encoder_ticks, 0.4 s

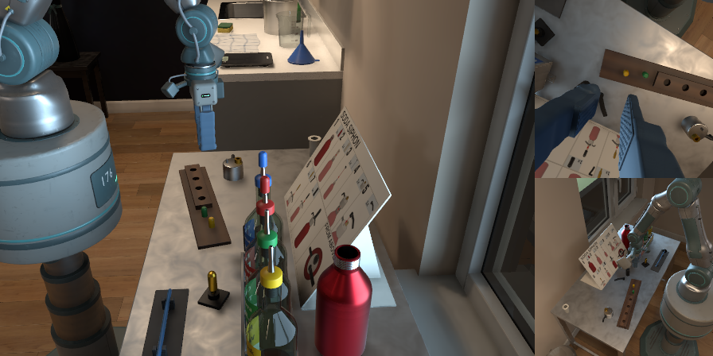R joints 1 20 134 -1 26 -17, 405 -10 249, -1 -1 -100, -29 96 0, 27. Torso joints 306. Base. Camera 582 -978 707, -4 87 -50, 100 3 -1
2063,2280,3573,2039,2346,1851,27,306,0,0,2048

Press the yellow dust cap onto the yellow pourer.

2038,2464,3588,2039,2142,1871,27,306,0,0,2048
